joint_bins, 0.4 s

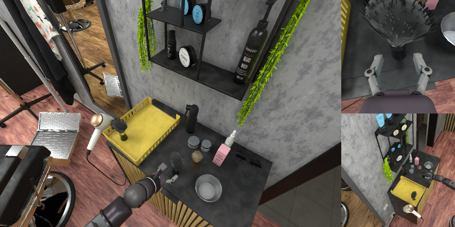R joints -47 67 70 0 -31 0, 588 570 69, 59 63 -51, 73 -68 0, 53. Torso joints 605. Camera 593 309 775, -1 64 -77, 100 3 1

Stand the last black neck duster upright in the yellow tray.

128 140 140 128 128 128 193 128
